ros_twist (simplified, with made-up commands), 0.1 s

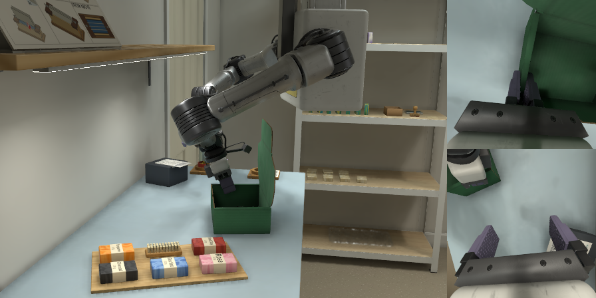R 349 -211 174, 11 49 -87, 98 -21 0, 94. L 262 -32 65, -38 1 -93, 3 100 0, 9. Base. Camera 419 1539 524, -9 -97 -21, -100 8 2

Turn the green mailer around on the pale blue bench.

right_twist: {linear: {x: 0.000, y: 0.000, z: 0.000}, angular: {x: 0.00, y: 0.00, z: 0.00}}
right_gripper: {position: 0.094}
left_twist: {linear: {x: 0.113, y: 0.023, z: 0.000}, angular: {x: 0.01, y: 0.01, z: 0.75}}
left_gripper: {position: 0.007}
cmd_vel: {linear: {x: 0.000, y: 0.000}, angular: {z: 0.00}}
